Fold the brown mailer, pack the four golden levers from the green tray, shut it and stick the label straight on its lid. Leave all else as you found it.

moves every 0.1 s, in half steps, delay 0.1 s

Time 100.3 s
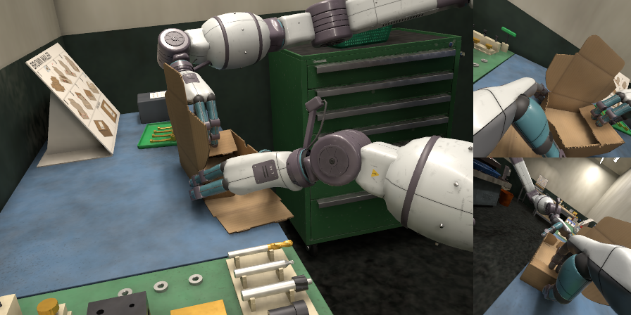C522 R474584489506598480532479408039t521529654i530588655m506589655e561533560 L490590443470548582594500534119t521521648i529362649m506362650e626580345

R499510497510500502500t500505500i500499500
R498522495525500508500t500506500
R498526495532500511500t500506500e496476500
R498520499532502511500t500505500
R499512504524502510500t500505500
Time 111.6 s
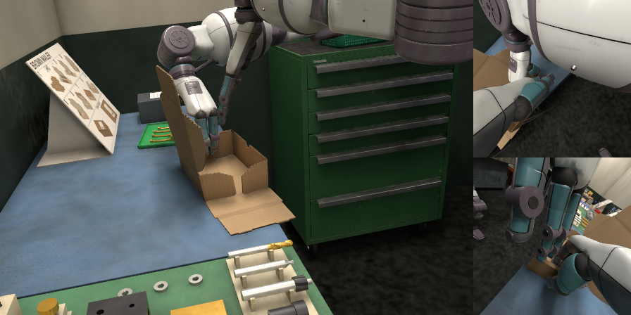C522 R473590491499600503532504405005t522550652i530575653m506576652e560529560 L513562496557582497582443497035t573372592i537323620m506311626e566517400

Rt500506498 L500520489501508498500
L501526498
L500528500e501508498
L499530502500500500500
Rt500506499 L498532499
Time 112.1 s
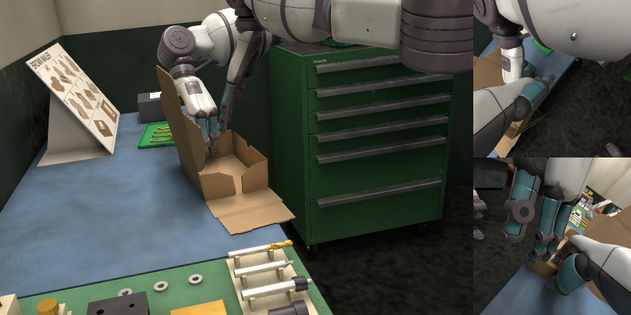C522 R473590491499600503532504405006t522550652i530575654m506576652e560529560 L514567493557582492581443488035t573372592i537323620m506311626e566519397

L498540499
Ri500496499 L496546499
Rt502508498 L497542497
Rt503510497i500496499m500500501 Lm498500500
hold
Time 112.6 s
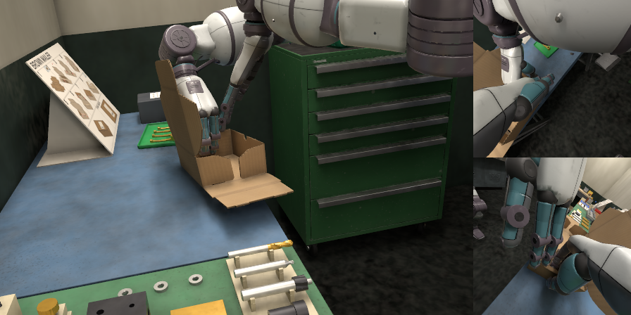C522 R474590492498600503532504405007t519547653i530574653m506575652e561529560 L514570494549587492586450487036t573372592i537323620m510309624e567521395

Ri500497499 Lm495501502
Lm494502503
Lm493503504
L496526490m492503504
Rt504511497 L496526488m491504504
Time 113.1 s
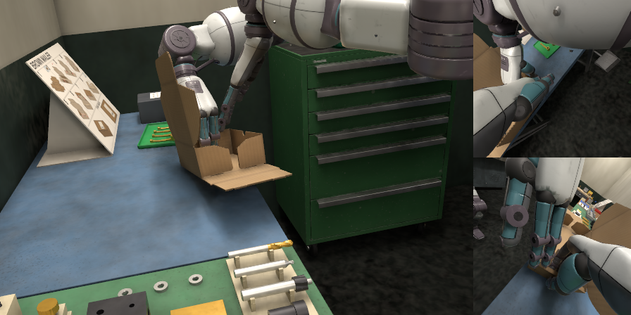C522 R473590492498600503532504405007t520547653i530573653m506576653e561529560 L514571494548587492586451486036t573372592i537323620m511308623e567521394

L497526486m491504504
L499526487m490504504
Rm500498499 L499526487m491504505
R496506499 L499526487m492504505
L499526487
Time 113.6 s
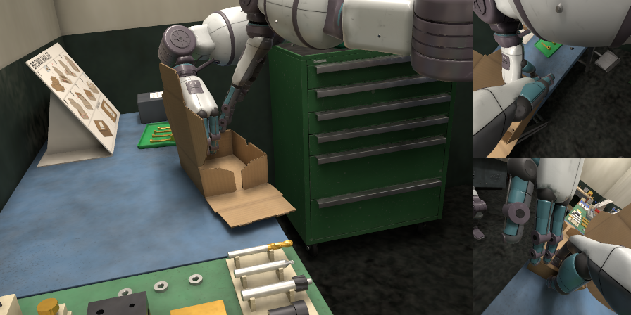C522 R474590491498600503532504405006t520549653i530575654m506576654e560530559 L515570492548587493586451486035t573372592i537323620m506310625e568521392

L498526488
Lm494505505
hold
hold
L494504498
L496484500m494506506
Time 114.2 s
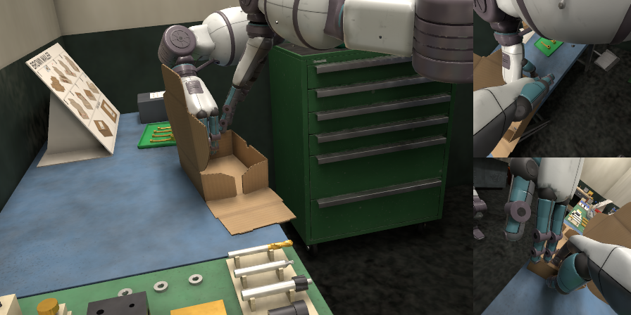C522 R474590491498600503532504405006t520550653i530575654m506576653e560529559 L516570491549587492586451485036t573372592i537323620m506309624e568522391

L500466500497496481500m496506506e493478523
L516458493499500493500m502501501e500474496
L547466465500506504500m505497497e514484445
L574488435502510512500m505496496e532504399
L574504407505516515500e546510374
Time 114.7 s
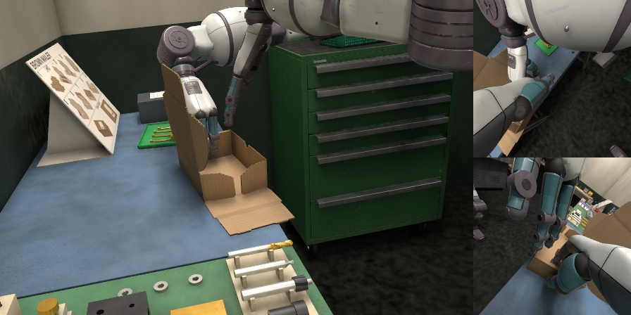C522 R473590491499600503532503405006t521550652i530575654m506576653e560529559 L519563489552585491584447486034t573372592i537323620m503313629e568517389

L563512396507520516500m502499499
L554520392505522515500
L550520393505524515500
L550524393507524516500e588518378
L547530389507522516500e598516380
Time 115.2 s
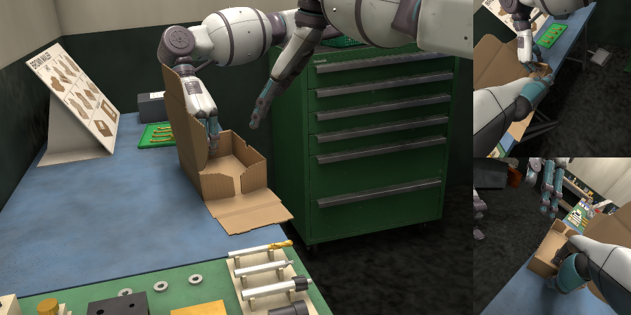C522 R473590491499600503532504405006t521550653i530575654m506576653e561529560 L535566462536592487587462468035t573372592i537323620m506311626e584522356

L540536389507520516500e606518387
L533544391509518515500e615522396
L528548393509518515500e624520401
L526552392509518515500e629514410
L526554392509516515500e632508419
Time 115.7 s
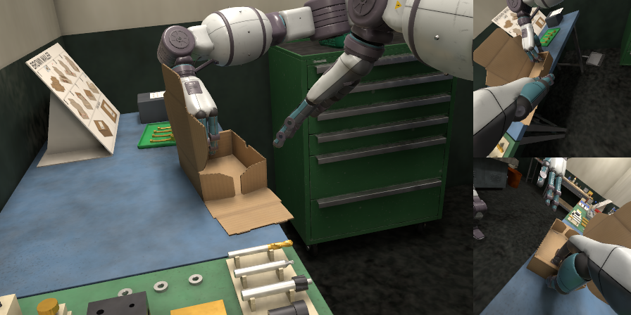C522 R473590491498600503532504405006t521550653i530575654m506576653e561529560 L544576434518598489584478449035t573372592i537323620m506311626e612526326

L523548399510514513500e624498433
L515532435505510509500
hold
hold
hold
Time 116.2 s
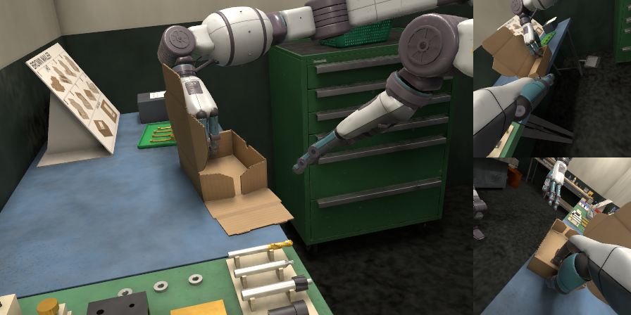C522 R473590491498600503532504405006t521550653i530575654m506576653e561529560 L549585414507599493579490440035t573372592i537323620m506311626e636527312

R498506499502500501500t502505498i500496499
R499508497t501502500i500499500m500499500
R500508496504500501500t500499500i500501500m500501500
R500510496 L498504499502500501500
R500508496504500500500t500500499i500501500m500502500 L497516503503500503500
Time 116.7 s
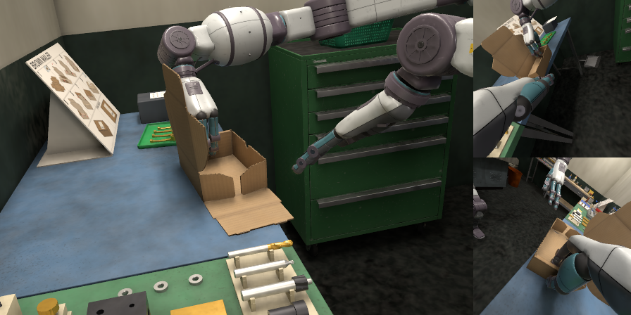C522 R473591490498600505532505405007t522548653i530576654m506576653e560529559 L549585414508599493579489440035t573372592i537323620m506311626e636527313

R501506496t500499500i500501500m500502500 L494528504506498507500
R501500496502500501500t500497500i500504500m500503500 L496536505507498509500
Rt500490500i500509500m500507500 L496536505507498509500
Rt500483500i500511501m500510501 L495536507507500509500
Rt500484500i500511501m500511501 L493536506507500509500
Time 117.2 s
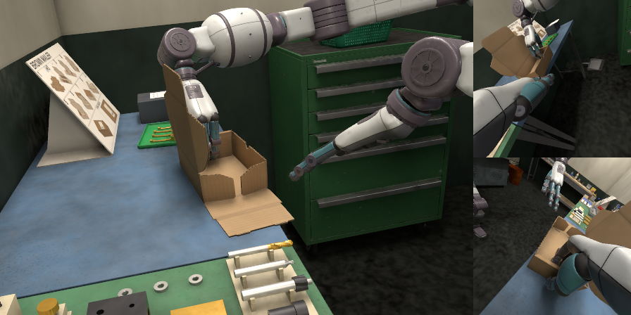C522 R473592489498600507532507406016t521545653i530580654m506580653e560529558 L547592416502600498580497440035t573372592i537323620m506311626e639530312

R510500502i500506501m500507501 L496538505509498510500
R521498502502500501500i500502500m500502500 L496534505507498509500
R529494503i500499499m500499500 L499520504503500508500
R527494502502500501500i500498499m500498500 L499506502
R516508502i500498500m500498500
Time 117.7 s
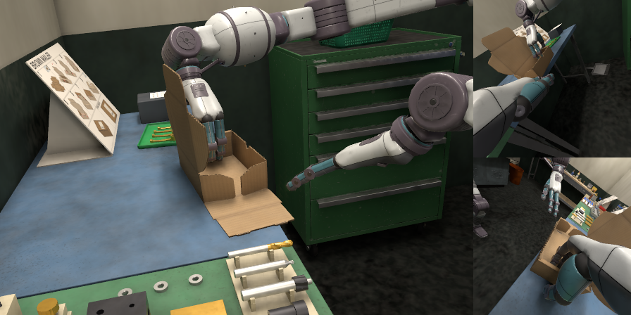C522 R477591490497600508532508406041t521529653i530590655m506590654e562529563 L546600417495600504580506441035t573372592i537323620m506311626e642534312

R506520500m500498500e502504505
R501526498
R500524500
R499526502
hold
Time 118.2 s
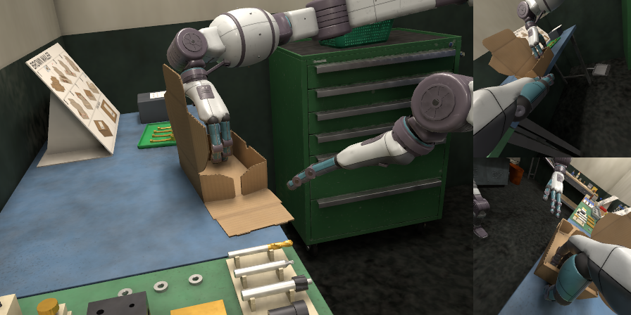C522 R480593489497600507532508406037t521529653i530585654m506587654e563530565 L546600417494600504580507441035t573372592i537323620m506311626e642534312

R498524506i500504502m500501501
hold
Ri500505502m500502501
Ri500506502
L497520503503496503500e502504501
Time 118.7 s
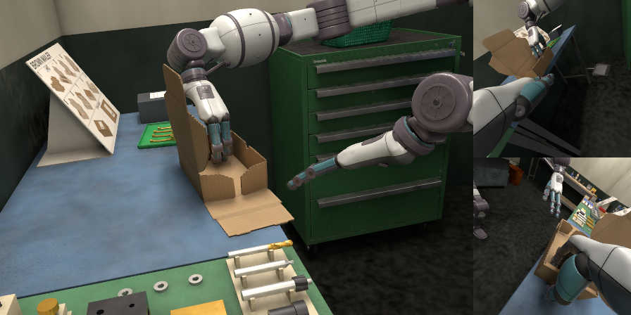C522 R480593489498600507532507406037t521529653i530585654m506587654e563531565 L546600417494600504580507441035t573372592i537323620m506311626e642535312

Ri500507502 L498554510507490509500
L500580517509484515500
Ri500508502m499501501 L501590524509484515500
L492572520507488514500
Ri500509501 L474538507
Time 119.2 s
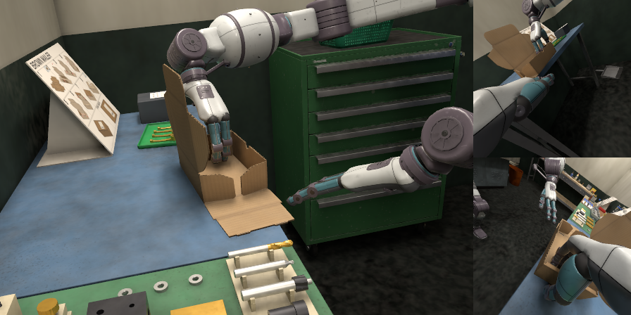C522 R480593490498600506532507406037t521529653i530585654m506588655e563531565 L546613421486599509585517450035t573372592i537323620m506311626e645543313

Rm500501500 L458510496501498503500
Ri500509501 L453502494
L464488492e481488503
Ri500510502 L481456493e492472493
L490434487499504502500e502458486
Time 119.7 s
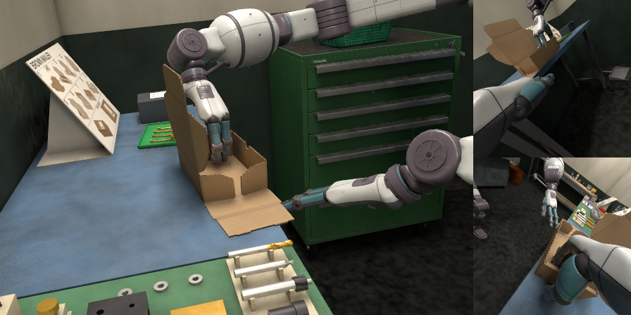C522 R480593490498600506532507406038t521529653i530586654m506588654e563531565 L538617421482598510585520452035t573372592i538323620m506311626e642547316

L487434478500516500500
Ri500510502 L474438468501524498500m499497497
L460442465501528498500m499496496
Ri501511502 L451446465501530498500m498495495
L446448468499530497500
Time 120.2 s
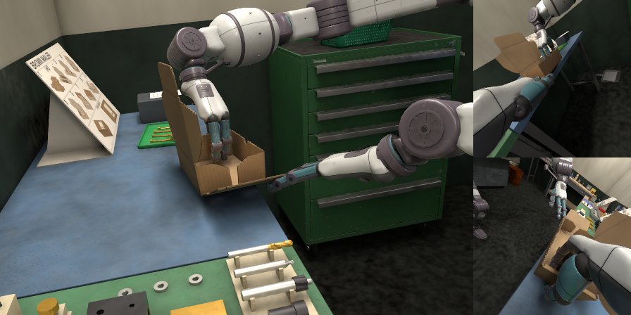C522 R479592490498600506532507406038t521529653i529586654m505588654e563530565 L534601415484598511577519439034t573372592i538323620m507313629e640534312

Ri501511502m501500500 L444448473496530494500m499498497
L445446480491528490500m500497496
Ri501511502 L445442486486528488500m501500499
Rm500499500 L445440491482526486500m501496495
L445444497481526484500e416470542
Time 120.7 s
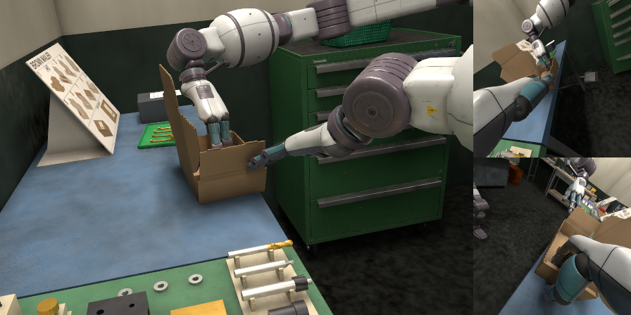C522 R479593490498600506532507406039t521529653i530587654m506588655e563530565 L521587408493599507559510420034t572372592i538323620m505312627e629527316

L445452504480524485500i500498498m501495493e414466547
L444464512481522488500i500498498m500495493
Ri501513502 L441474517484522491500i500498497m500494493
L443480524484520491500i499499498m500496495
L444482531483518493500i499499498
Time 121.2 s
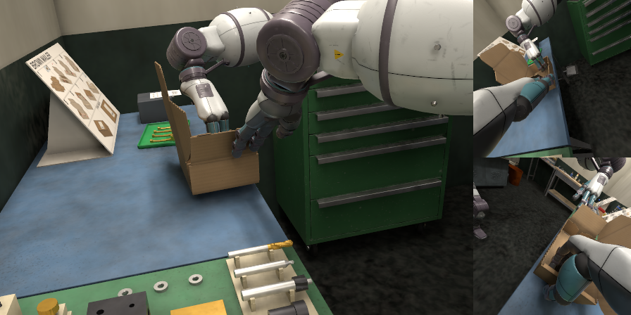C522 R479592490498600506532507405037t521529653i530585654m506587654e562530565 L508576407504600491541490409034t572372592i538323620m507313628e608520328

Ri501515502m499501500 L452490543481512493500m499493492
Ri501516503 L463500554481506493500m499494493
Rm499502501 L473514560485502494500m499493492e450486553
Ri501518503m500503501 L479526563i501499499m502489488e461494544
Rt500501500 L484530552m504486485e474506533
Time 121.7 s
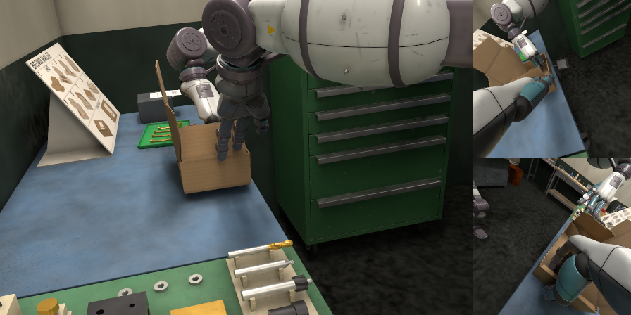C522 R479592490498600507532507406036t522527653i530582654m505586654e563530565 L499573415509597477533475409029t572372592i536325622m503321636e593516343

Rt499505500i501521502m500503501 L490520535i502497497m505482481
Rt499506500i500505501m501500500 L502504505i501499499m506480480
Rt499509499i500496499m500498499 L511480472m507478478
Rt499513498i499493499m500496499 L512468464m507479476
Rt499517497i499491498m500496499 L506478479m508484477
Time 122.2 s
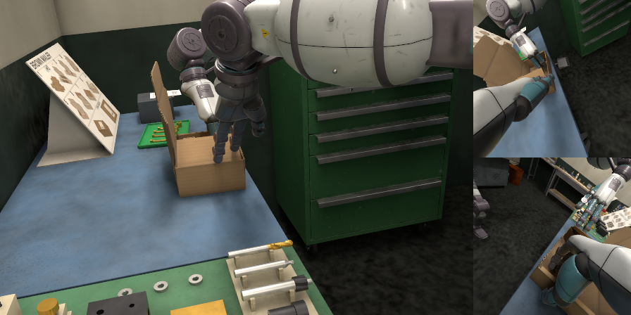C522 R479593491498600507532507406047t523520654i531587655m506588654e563530566 L498574417509597476534474409034t572372592i538322619m503312628e592516344

Rt500520497i499490498m500496499 Lm504491485
Rt501521497i500489498 Lm503493489
Ri500492499 Lm500496493
Rt500517498i500497500 Lm499500499
Rt500513498i500501501m500501501 Lm498501503
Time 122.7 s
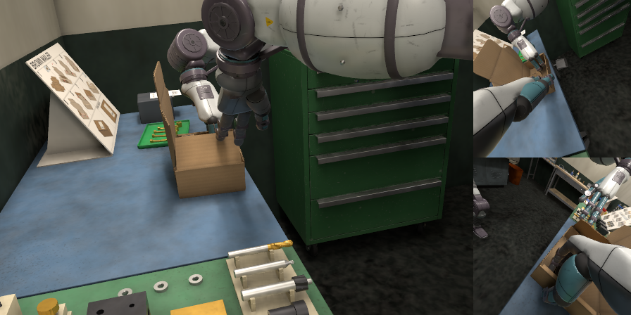C522 R479593491498600508532508405036t523523653i530577653m506583653e563530566 L499571414508597476531475409042t572372592i538322619m511297605e593515342

Rt499511499i500502501m500502501 L498504495m497504507
Rt500507499i500504501 L498506495m497505509
Rt499506499i500505501m500503501 Lm497506509
Rt499504499i500506501 L496504499m498506508
Ri500506502m500504502 Lm499505508
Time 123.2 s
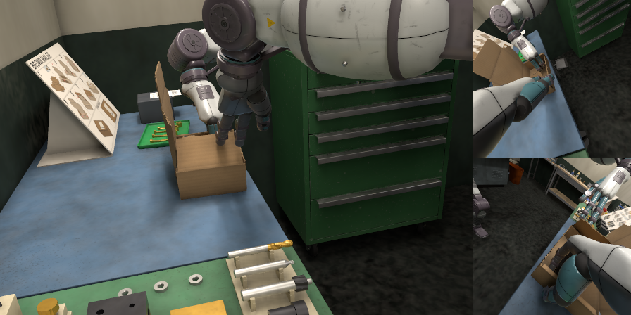C522 R479593491497600508532508406036t522524653i530577652m506583653e563530566 L500571413508597476531475408040t572372592i538322619m507302614e594516342

Rt499503500i500507502 Lm500505507
Rm500504502 Lt503501500i499502502m500505507
Lt521519512i497511512m500510511
Lt527553534i495526524m500520517
Lt505589553i494537528m500543526
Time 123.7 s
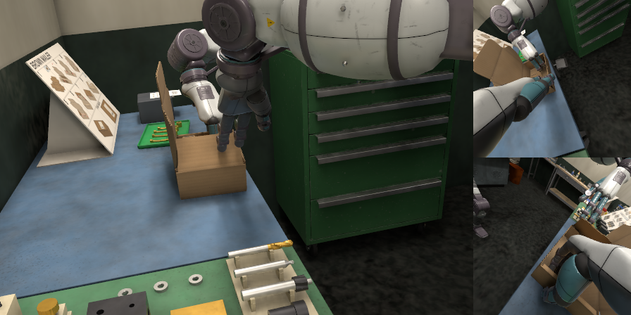C522 R479593491497600508532508406037t522523654i530577652m506583653e563530566 L500571413508597476531475409037t578375593i537325622m506310626e594515342

Lt454609553i495535523m500545521
Lt426594530m500532513
Lt444555509i498512505m500520505
Lt467527497i499505502m500511502
Lt488510497
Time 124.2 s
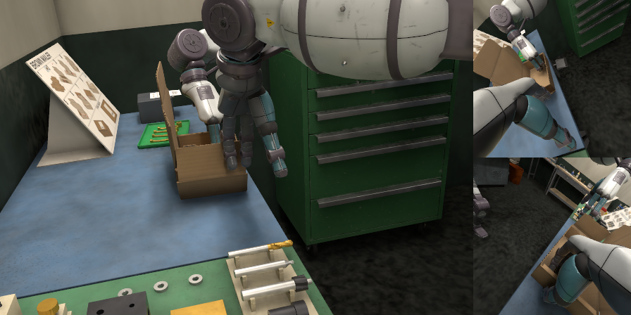C522 R479593490497600508532508406037t522523654i530577652m506583653e563530566 L500571413508597476531474409117t534504655i530369653m506362654e594515342

Lt494503499i501495498m500511501
Lt499492501i501508502m499514501
Rt499503499 Lt502485503i501514504m499514501
Lt502483503i500514504m499514500
Rt499502500m500505502 Lt502480501i500505501m500514499
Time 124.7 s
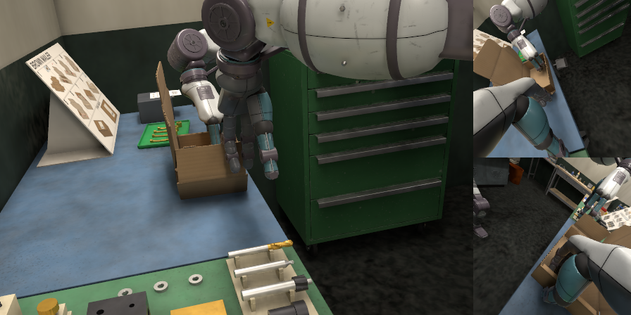C522 R479593490497600508532508406037t522523654i530577652m506583653e563530566 L500571413508597476531474409103t523505654i530380656m505381655e594515342

Rt499503500 Lt502483500i500503500m500513499
Rm500504502 Lt502487500i500504501m501511500
Lt502490499i500507501m500510500
Lt501491499i500507501m500509501
Li500503500m500510500
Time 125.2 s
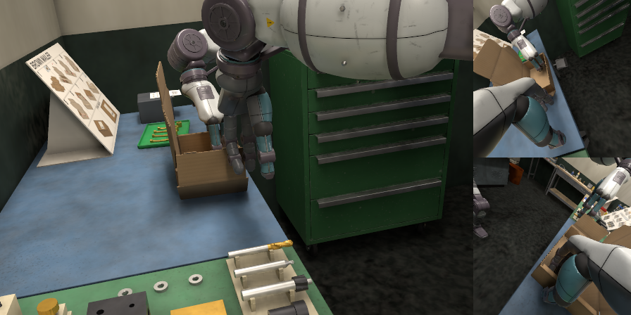C522 R479593490497600507532508406037t522523653i530577652m506583653e563530566 L500571413508597476531474409066t527481655i530389658m506400655e594515342

Lt500495499i500501500m501508500
Rm500505502 Li500501500
Li500503500
hold
Rt499502500
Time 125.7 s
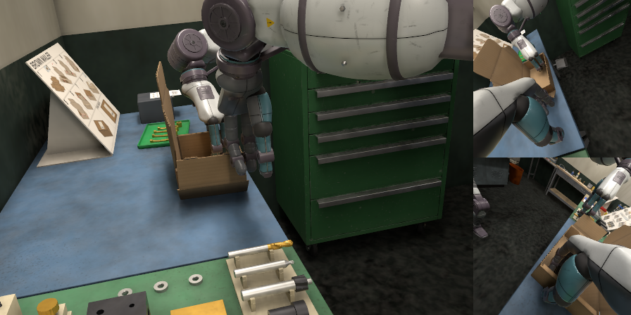C522 R479593490497600507532508406037t522523653i530577652m506583653e563530566 L500571413508597476531474409049t527473654i530395659m506411655e594515342

L497504501i500502500
Li500503500
L496502500
Lm499500499
Li500502499
L496504500502500501500t494499500i500480497m500501500
L484510498517502507500i500481496
L468516494534504512500i500487497
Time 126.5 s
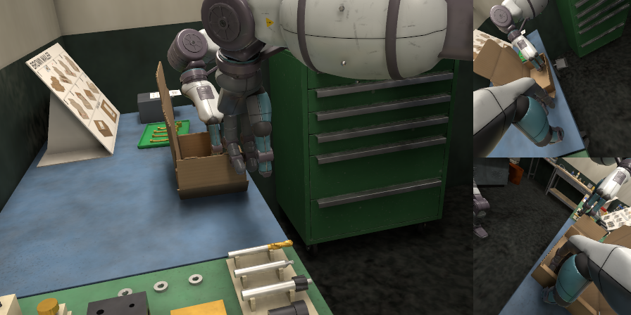C522 R479593490497600507532508406037t522523654i530577652m506583653e563530566 L499571414508597476531475408048t526473654i530396658m505412654e594516342

L460522488544504513500i499502498e525552482
L459522490548504515500i499508500e522558487
L459520494544504513500i500510500e516558498
L459518501539506511500i500511500
L459510520523512507500i500510500
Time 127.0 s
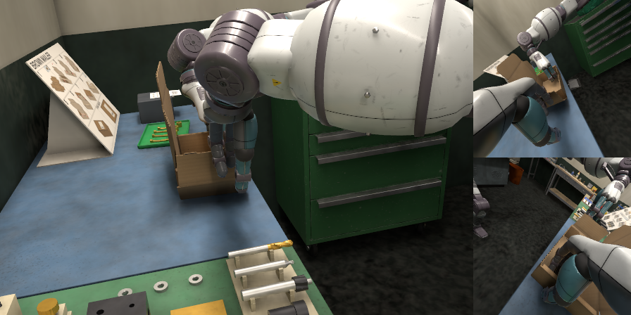C522 R479593490497600508532508406037t522523654i530577652m506583653e563531566 L490575414497599512528512405050t521472654i530390655m506412655e598528339

L461500538506516502500i500510500
L469486550492520499500i500510500
L477480551484520498500i500511500
L485482552486514497500t500498499i500501500m500501500
L489490549t500494498i500501499m500502499e471480534
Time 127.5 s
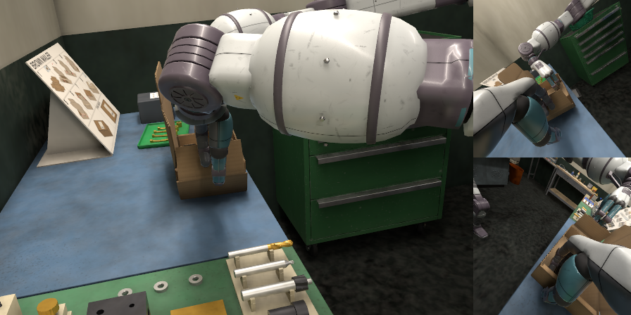C522 R479593490497600507532508406037t522522654i530577652m506583653e563531566 L482573423497599517514517402042t521472654i530407655m506413655e588530352

L494498532t500500499i500504500m500499500
Lt500502500
hold
hold
L494508521516500502500
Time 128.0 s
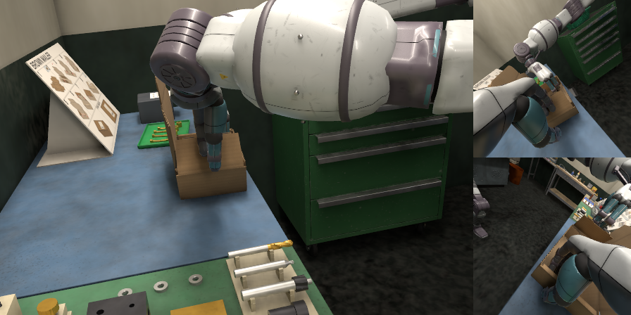C522 R479593490497600507532508406037t522522654i530577652m506583653e563531566 L481572430499599514512514402038t521471653i530412655m506413654e584527357

L490514541533500505500
L490524546533500503500m499499500
L491526539529500503500
L494534536526500504500
L494540530523500503500e507546516
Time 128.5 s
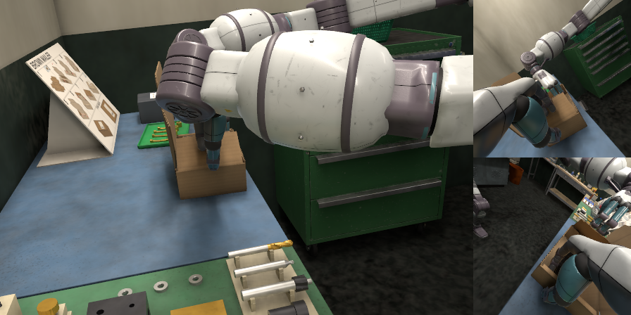C522 R479593490497600508532508406037t522522654i530577652m506583653e563531566 L480574439496594535511535407038t521472653i530413655m505412654e585538359

L493542527506500500500m501501500e498520516
L494540526486500498500
L495538522467500495500
L497534512459500494500
L497522503471500497500
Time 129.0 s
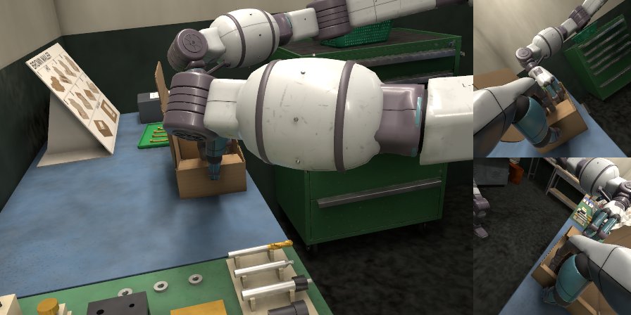C522 R479593490497600508532508406037t522522654i530577652m506583653e563531566 L479583446496594533511533406038t521472653i530413655m506413654e583541364

Lm500499501
hold
hold
L492518499484500498500t500499500i500503500
L489530500467500495500t500496501i500506500
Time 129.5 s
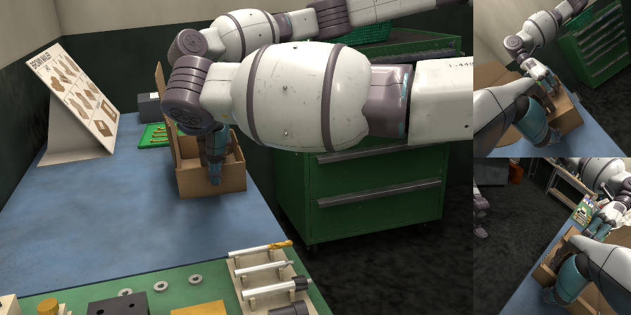C522 R479593490497600507532508406037t522523654i530577652m506583653e563531566 L479586446497598521511521403039t521472653i530413655m506412655e581537365

L491530501464500494500t500496500i500501499e472458532
L495522496467500495500t500496500m500501499
L496512494479500498500t500495500i500498500
hold
Lt500496500i500499500
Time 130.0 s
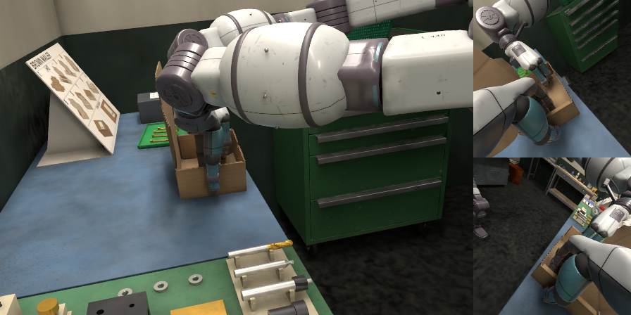C522 R479593490497600507532508406037t522523654i530577652m506583653e563531566 L479591445500600495511495401034t521467653i530413654m506412654e576529371

Lt500496500
Lt500496500
Lt500496500i500499500m499500500
Lt500496500
L497504497503500499500t500496500
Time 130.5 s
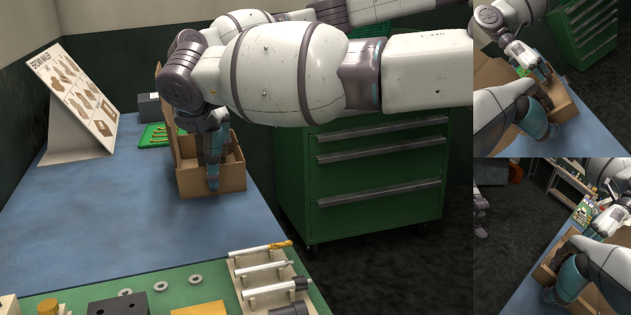C522 R479593490497600507532508406037t522523654i530577652m506583653e563531566 L479591445500600495511495401028t522461653i530412654m506412654e576529372

L498504495514500502500t500501500i500499500
L497504492525500503500t500492497i500506499m501504499
L498504488531500504500t502483494i500512498m501507498
L498502488535500503500t502476491i500517496m501510497
L499502491535500503500
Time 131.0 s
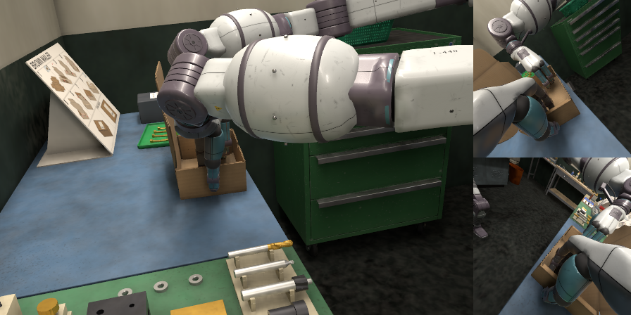C522 R479593490497600507532508406037t522523654i530577652m506583653e563531566 L479591444499600509511509401022t522457652i530414654m506413654e579535368

L498500495531500504500t502480493e520536487
L496500499521500502500i499511497m500505499
L497500501506500500500
L498502506490500498500i499512497m500506498
L496502509477500497500i500512497
